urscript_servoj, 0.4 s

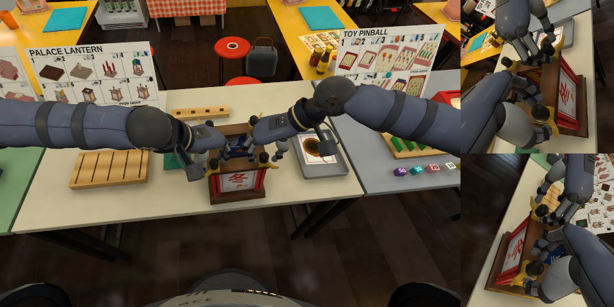R joints 70 50 -81 115 90 -56 -25, 429 -88 218, 0 -1 -100, 9 100 -1, 37, tips 15 21 124, 24 73 125, 6 73 125, -10 39 64, -22 39 59. L joints 83 43 -99 129 51 -54 45, 412 43 218, 0 1 -100, -63 78 1, 37, tips 15 -21 124, 24 -73 125, 6 -73 126, -10 -41 64, -22 -40 58. Torso joints 794. Base. Head 0 56. Camera 121 0 693, 56 0 -83, 0 -100 0
servoj([1.2183, 0.8675, -1.4069, 2.0140, 1.5757, -0.9780, -0.4341]) # right
rq_move(157) # right
set_thumb([0.015, 0.021, 0.124]) # right
set_index([0.024, 0.073, 0.125]) # right
set_middle([0.006, 0.073, 0.125]) # right
set_ring([-0.010, 0.039, 0.064]) # right
set_little([-0.022, 0.039, 0.059]) # right
servoj([1.4472, 0.7575, -1.7358, 2.2461, 0.8984, -0.9384, 0.7914]) # left
rq_move(157) # left
set_thumb([0.015, -0.021, 0.124]) # left
set_index([0.024, -0.073, 0.125]) # left
set_middle([0.006, -0.073, 0.126]) # left
set_ring([-0.010, -0.041, 0.064]) # left
set_little([-0.022, -0.040, 0.058]) # left
set_torso([0.794])
set_base([0.000, 0.000, 0.0000])
set_head([-0.0018, 0.9784])

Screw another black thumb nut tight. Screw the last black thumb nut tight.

servoj([1.2546, 0.6480, -1.3887, 1.6956, 1.9432, -1.4154, -1.3293]) # right
rq_move(159) # right
set_index([0.023, 0.072, 0.125]) # right
set_middle([0.006, 0.072, 0.125]) # right
set_ring([-0.010, 0.039, 0.065]) # right
set_little([-0.021, 0.039, 0.059]) # right
servoj([1.3196, 0.5224, -1.6411, 2.2939, 0.6404, -1.6512, 1.6901]) # left
rq_move(164) # left
set_thumb([0.015, -0.023, 0.124]) # left
set_index([0.024, -0.072, 0.125]) # left
set_middle([0.006, -0.071, 0.126]) # left
set_ring([-0.010, -0.040, 0.066]) # left
set_little([-0.021, -0.039, 0.059]) # left
set_base([0.000, 0.000, -0.0002])
